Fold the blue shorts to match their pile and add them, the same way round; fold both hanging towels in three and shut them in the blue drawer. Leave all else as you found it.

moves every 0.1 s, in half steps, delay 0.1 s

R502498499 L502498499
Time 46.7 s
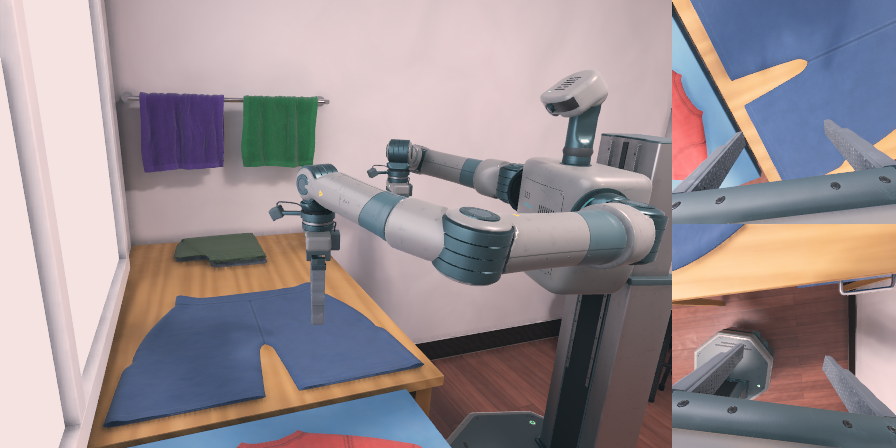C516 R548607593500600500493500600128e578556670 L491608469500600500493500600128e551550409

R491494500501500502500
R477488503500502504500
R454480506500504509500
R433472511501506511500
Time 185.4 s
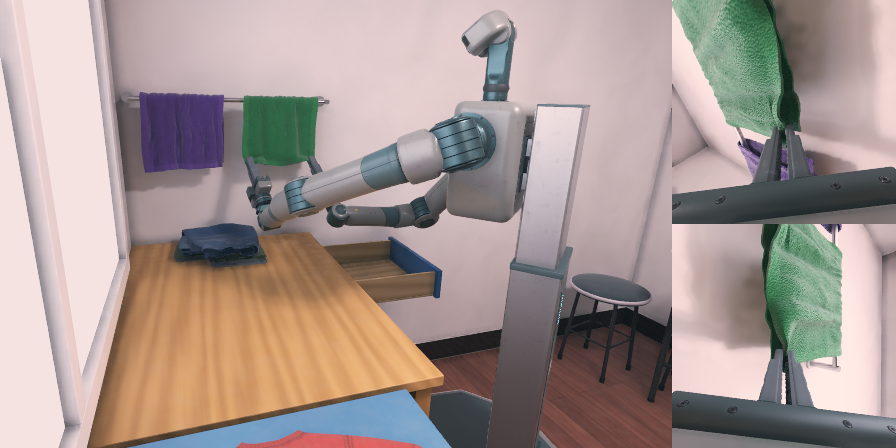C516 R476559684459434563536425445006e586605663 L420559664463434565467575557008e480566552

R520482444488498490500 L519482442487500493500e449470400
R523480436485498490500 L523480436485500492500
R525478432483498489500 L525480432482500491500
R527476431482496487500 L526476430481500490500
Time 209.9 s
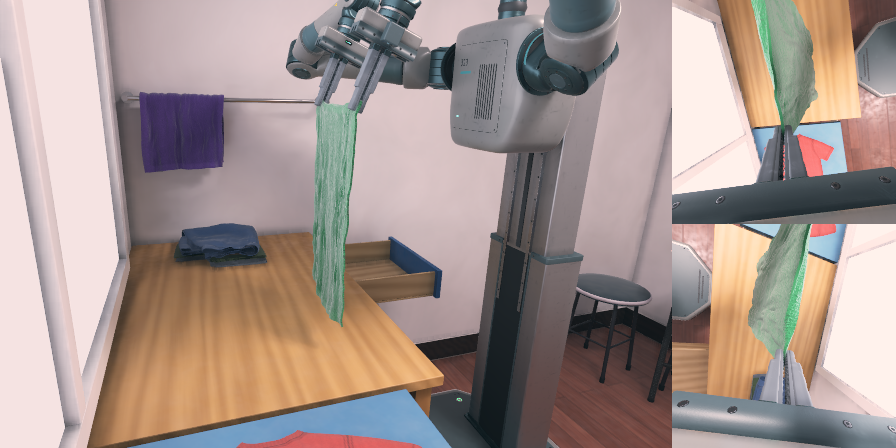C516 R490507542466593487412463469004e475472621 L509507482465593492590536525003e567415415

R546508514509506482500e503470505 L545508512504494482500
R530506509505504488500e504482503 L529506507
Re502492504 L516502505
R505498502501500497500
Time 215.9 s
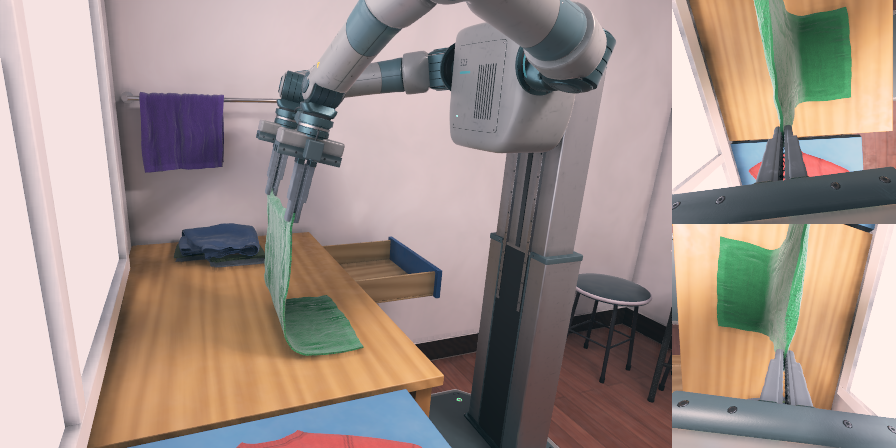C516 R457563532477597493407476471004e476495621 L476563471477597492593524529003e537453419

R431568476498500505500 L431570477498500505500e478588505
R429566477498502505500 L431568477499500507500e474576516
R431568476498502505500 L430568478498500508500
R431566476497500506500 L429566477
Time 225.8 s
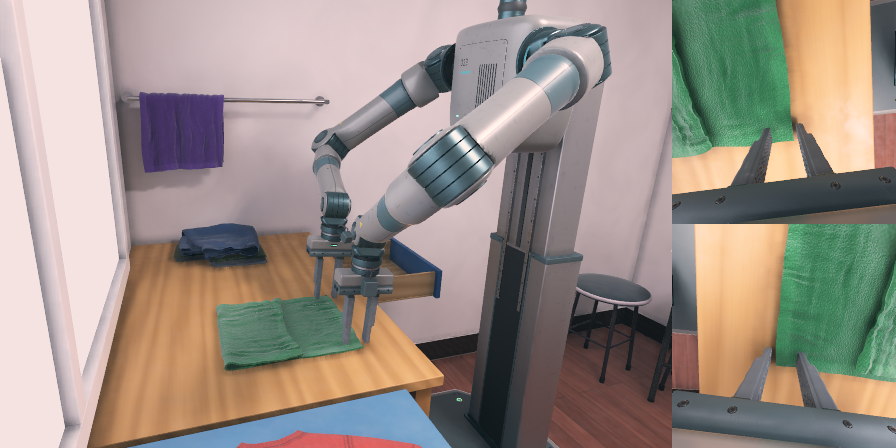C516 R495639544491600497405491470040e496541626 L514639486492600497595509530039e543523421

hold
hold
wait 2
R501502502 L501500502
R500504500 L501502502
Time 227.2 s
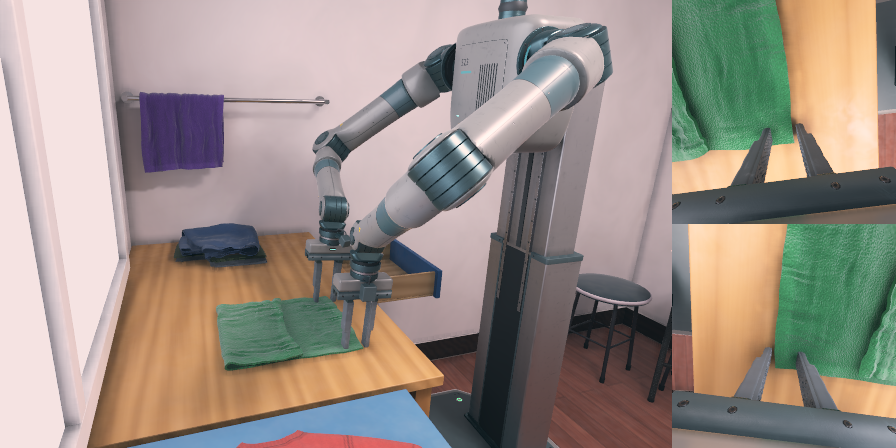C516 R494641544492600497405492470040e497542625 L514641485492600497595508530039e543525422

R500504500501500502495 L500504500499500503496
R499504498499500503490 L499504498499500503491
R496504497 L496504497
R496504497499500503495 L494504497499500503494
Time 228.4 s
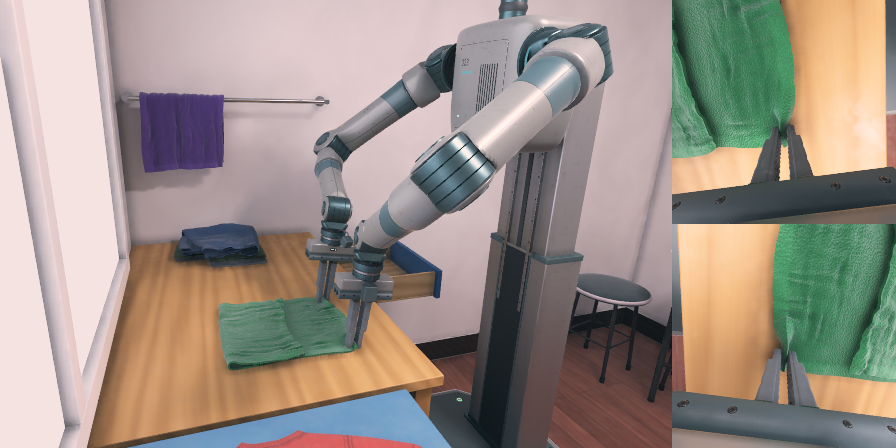C516 R492641544486599496406485470011e498543625 L512641485486599495594515529011e544526422

R495504498496500509500 L492504498497500511500
R495504498498500508500 L494504497498500508500
L494506497498500505500
hold
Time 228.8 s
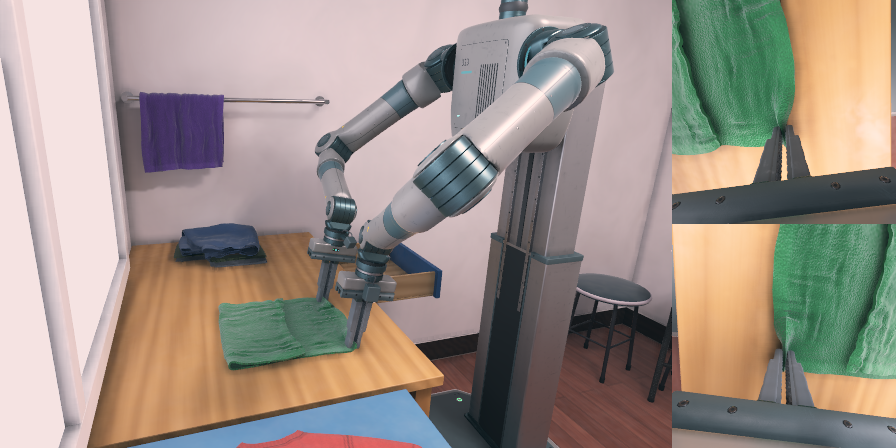C516 R492641543481598494406480471006e499544626 L512641485482598494594519529007e545527422

hold
hold
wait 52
R496494500 L493494495
R494482501499500503500 L490482494498498505500
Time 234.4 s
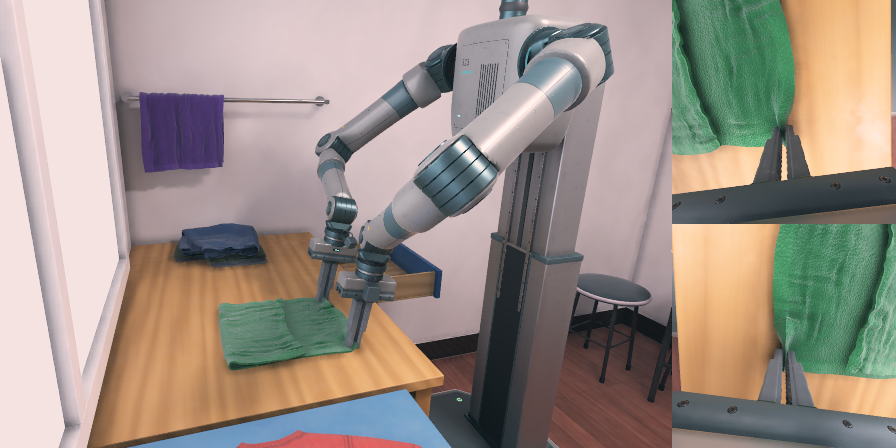C516 R492641543481598494407480470006e499544626 L512641485482598494594519529007e545528422

R496462500 L490464494498498505495
R496446500 L491446496
R489436497 L485436492501500502500e487454484
R478436493501502497500 L475434491501500497500
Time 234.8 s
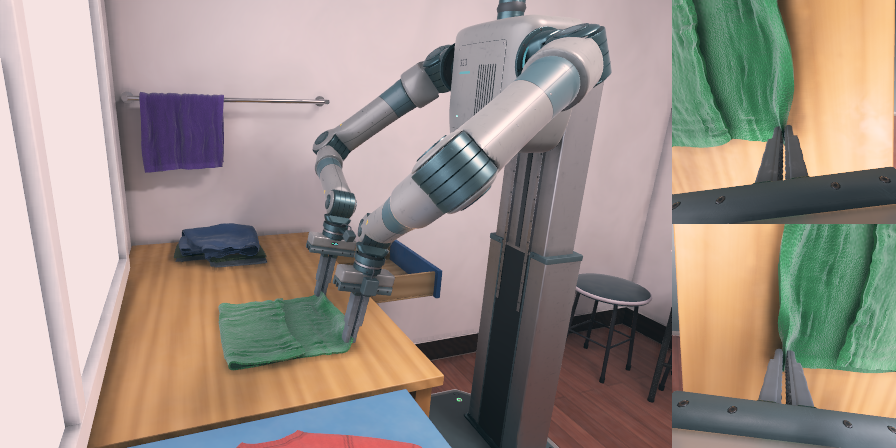C516 R490635543480598494407479470006e497542627 L509635484480598493593521530004e545525420

R469436489502500495500 L467436488502500495500
R462440488502500492500 L461440487502500492500
R457446487502500492500 L456446485502500492500
R450452483502500492500 L450452483502500492500
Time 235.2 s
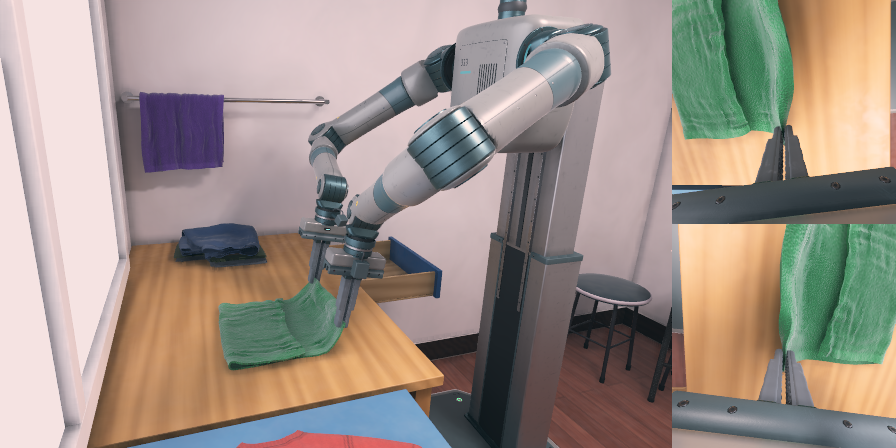C516 R485625542483598494406482471006e493536627 L504625482483598494594518530004e542516418

R448456482503500489500 L448456482503500489500
R444460480503500489500 L445460482503500489500
R441466479503500489500e472466465 L441466482503500489500
R439474478503500489500e475470461 L438476481503500489500
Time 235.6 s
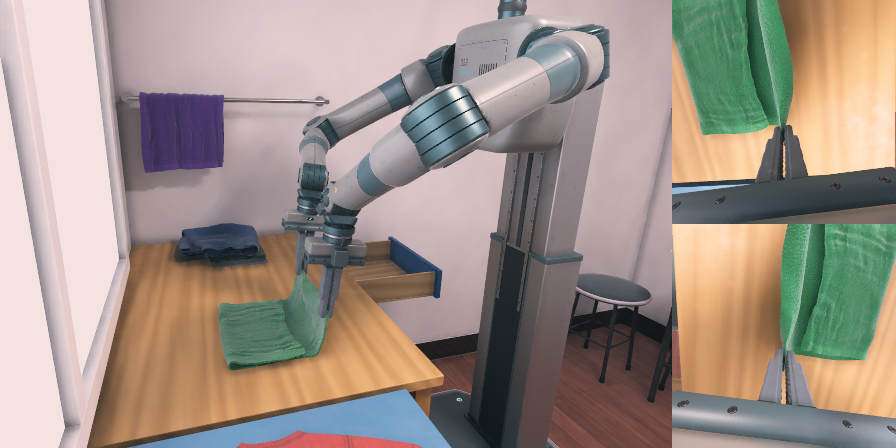C516 R476618539489599496405488470006e489530624 L494618479489599496595512530004e539509418

R437480479503500489500e478474458 L435480480503500489500
R434484478503500489500 L437484479503500489500
R434492478504500491500 L436492477504500491500
R434500478504500491500 L434500478504500491500
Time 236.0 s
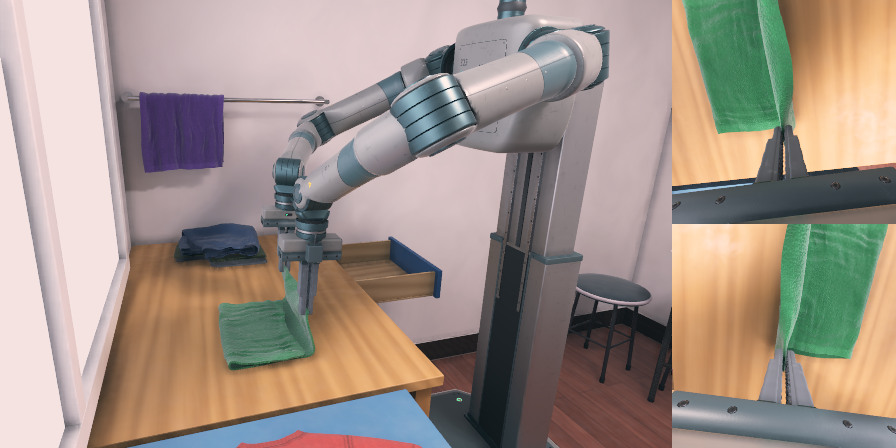C516 R466615536495600498405495470006e485525618 L485615476494600498595506530004e535505420

R436506477504500491500 L434506478503500489500
R434508478502500490500 L436510477503500489500e470518550
R437516479502500492500 L438516481504500491500e470524554
R441526482502500495500 L441526482503500494500
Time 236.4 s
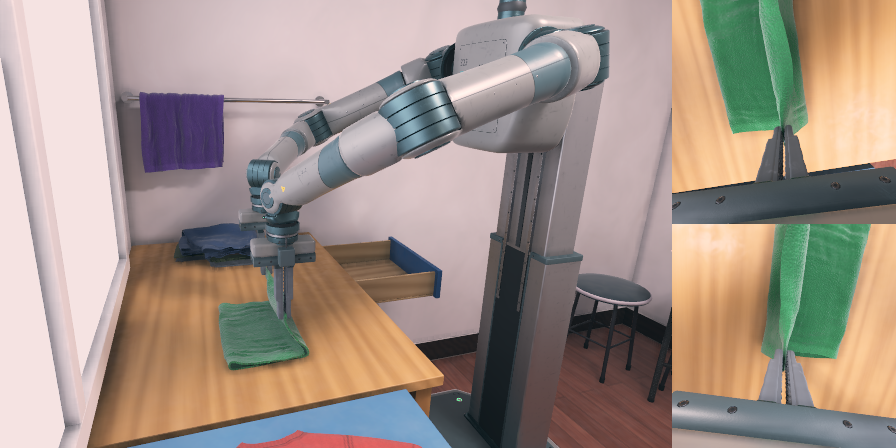C516 R455616532501600500405501470006e483524609 L473616472501600500595500530004e531506426

R442534481502500495500 L442534481502500495500
R445538482501500497495 L446538479500500496500
R448544482 L449544481
R456552485499500503500 L456552485499500503500
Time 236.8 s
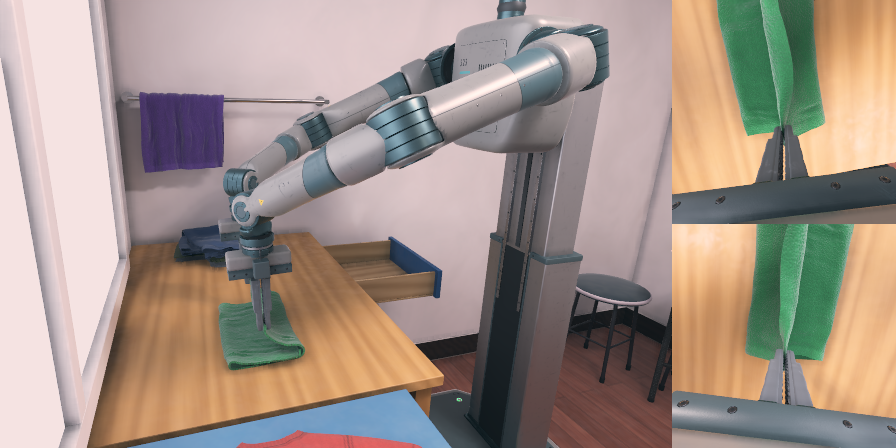C516 R443622529506600501405506470004e483526597 L462622469505600502595495530004e527512436

R465556489499500507500 L467556488497500506500
R474554493498500510500 L475556491496500509500
R482548496497500511500 L483548493496500509500
R489538497498500508500 L489538497498500508500
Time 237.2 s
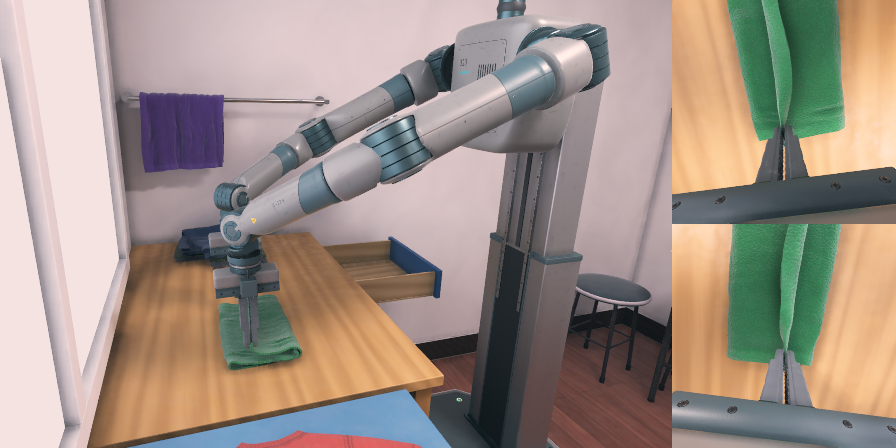C516 R437631527503600501405503470004e486530587 L455632467502600500595498530004e526520446

R495522498498500505500 L496522497498500508500
L500510500
R502502499499500503500
L503498501500500500500
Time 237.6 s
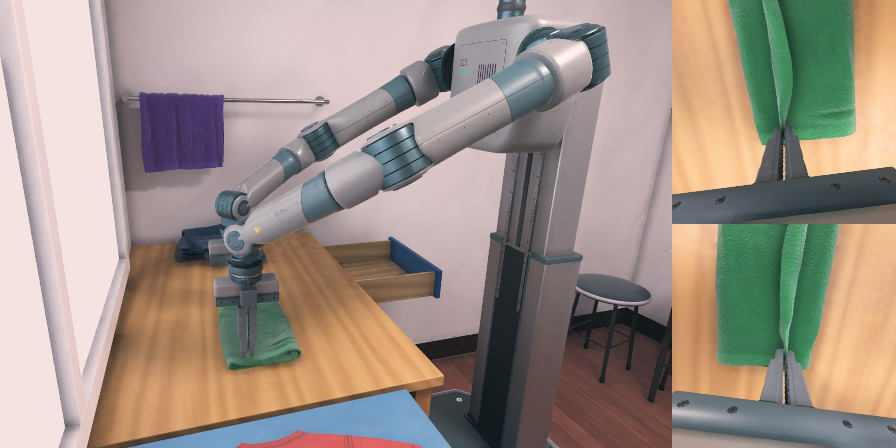C516 R436636526500600500405500470004e488532585 L454636466499600499595502530004e526524449

hold
L503496501
hold
R498496501499500503517 L499496498499500503517
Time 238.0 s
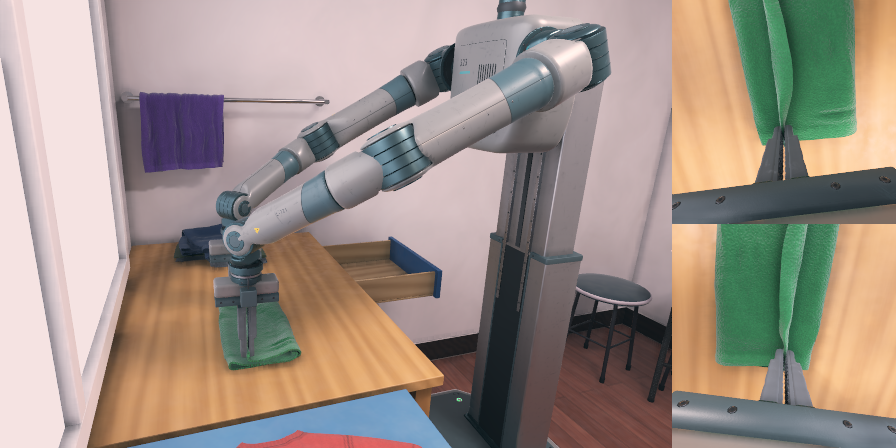C516 R435636526499600499405499470004e488532585 L454636466499600499595502530004e526524449

R491498496499502507500 L492496498498500505500
R483498493497502511515 L484496495498500510509
R477498492498500513500 L478496493498500513500
R476496493496500514500 L477496492496500514500
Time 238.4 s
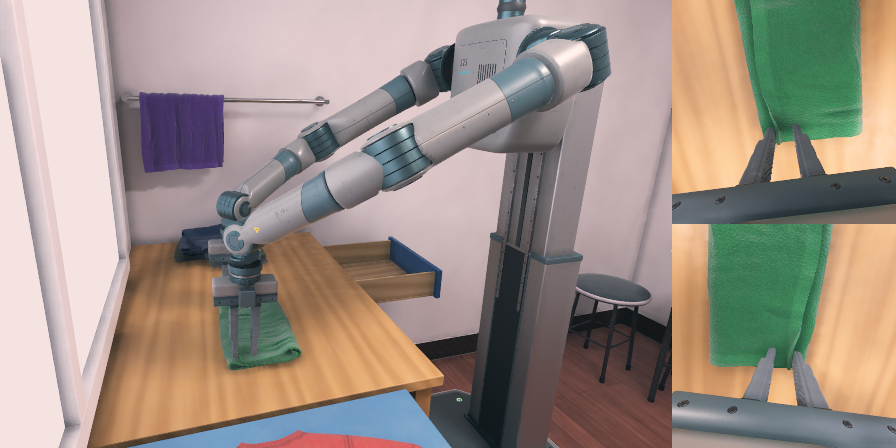C516 R433636525495600498405495471028e488532585 L452636466495600499595505530028e526524449

R476496493496500514500 L476496493496500514500e495498512
R476496493496500514500 L476496493496500514500
R476496493496500514500 L476496493496500514500
R475496491496500514500e500496487 L476496493496500514500
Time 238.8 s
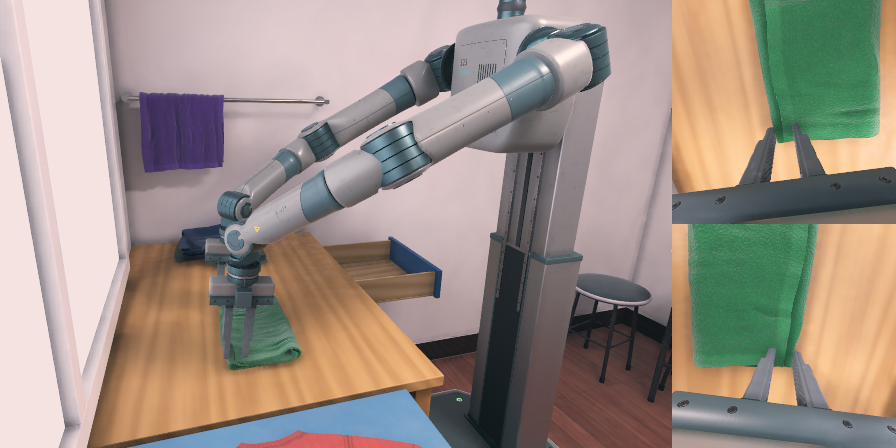C516 R429636524488599497405487471028e488533586 L447636464488599497595513530028e526523449

R475496491495500512500 L476496493495500512500
R480496492497500511500 L481496494497500511500
R489496497 L491496496
hold
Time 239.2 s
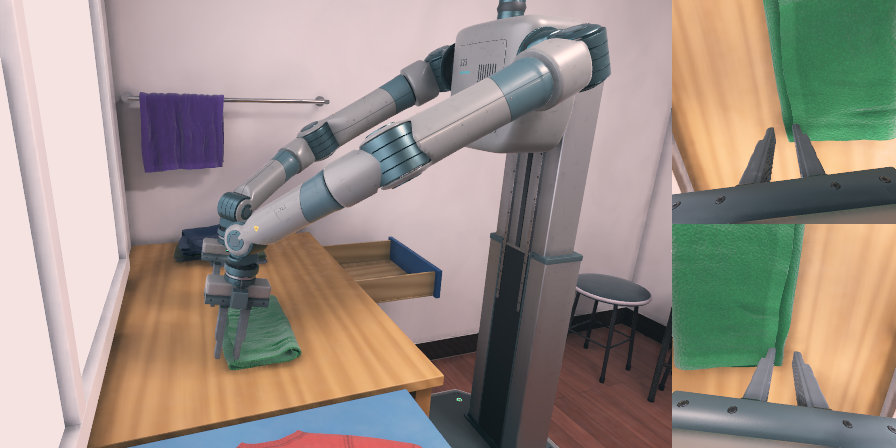C516 R424636523481598494406480471028e487532585 L443636463481598494594519530028e526523449

hold
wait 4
L505496502
hold
hold
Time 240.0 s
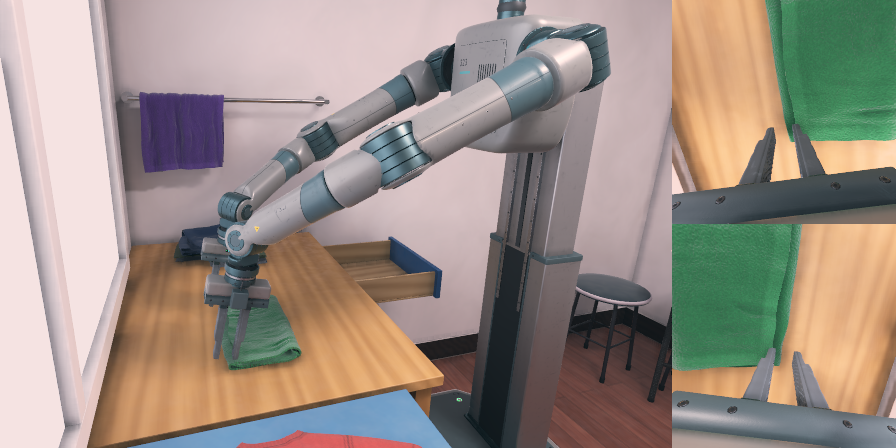C516 R424636522480598494406480471028e487532585 L443636463480598494593520530028e526523449

hold
R508484502 L508484502
R514472504498500501504 L512470505498500501504
R522460507 L520458508
R530458509498498501504 L528456510498500501504
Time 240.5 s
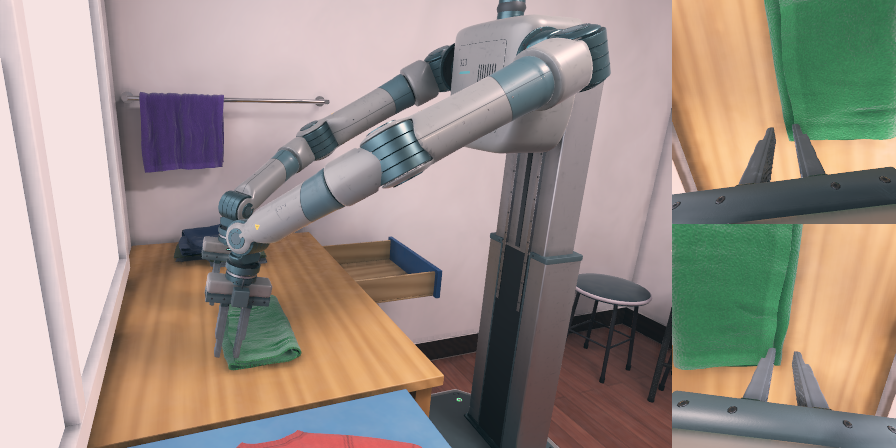C516 R425634523480598494406480471032e487531587 L443634463480598494593521530032e526521447

R542462512499498498500 L542462516501500497500
R555470514501500497505 L553470519501500497504e508468460
R566478517503500496500 L563478525503500496500e506472465
R575484517502500495504 L570484529503500496504
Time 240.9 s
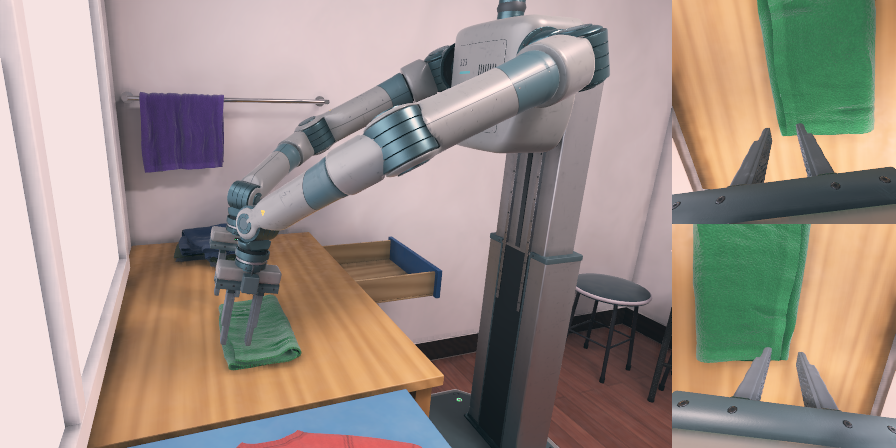C516 R431628524480598493407479471041e485529596 L449628466481598493593520529040e527515439

R577490518 L573490531502500495500
R577496518502500495504 L573494531502500495504
R576502516 L571502532
R573508514501500497503e506508524 L570508529501500497504
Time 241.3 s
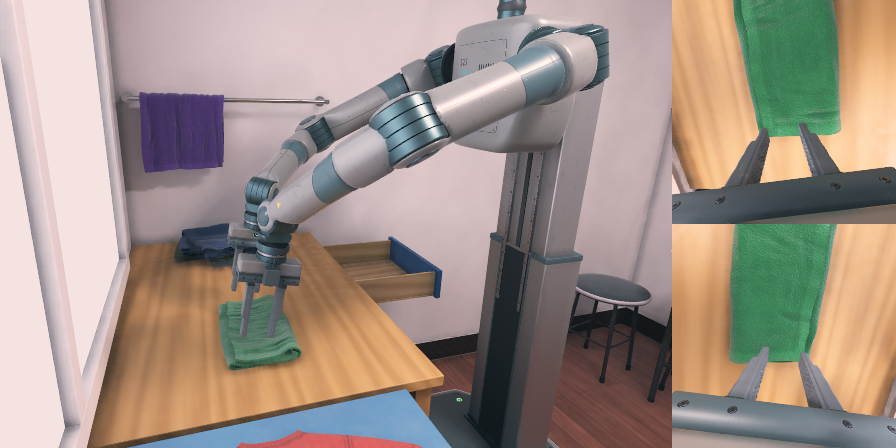C516 R443626527482598494406482471049e485529605 L460626470482598494594518530048e529511433

R570514513501500497500 L565514529501500497500
R564516514501500497500 L560516527501500497500
R557516510 L552516525501500497500
R546514510501500497500 L543514520501500497500e503508501
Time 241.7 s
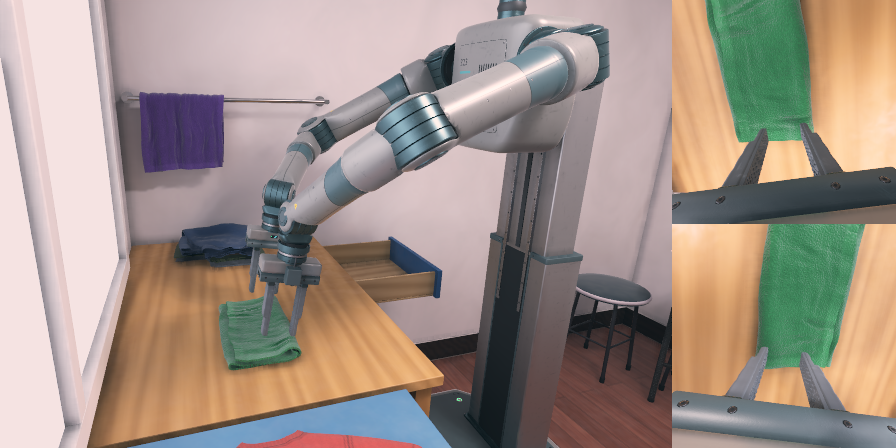C516 R454628529484599495406483470052e486531609 L471628475484599495594517530052e531512429

R531508506 L530508514
R516504505501500497503
hold
R503498501500500500500
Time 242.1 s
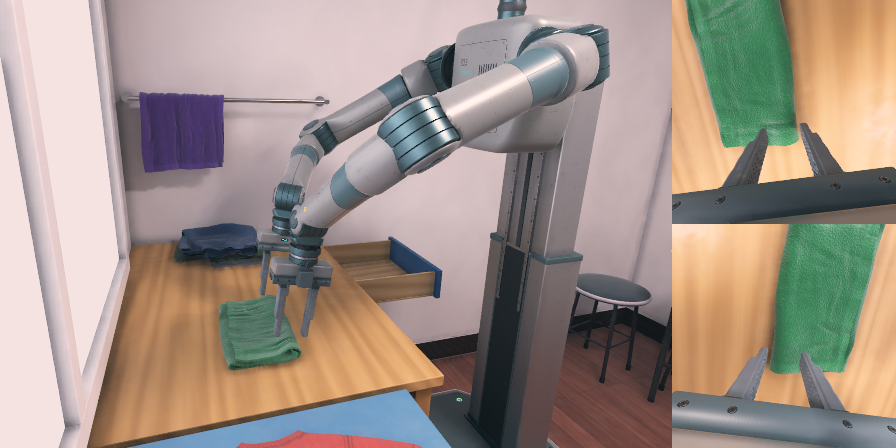C516 R460630530485599495406484470052e487532611 L476630477485599495594516530052e532513429

hold
hold
hold
hold
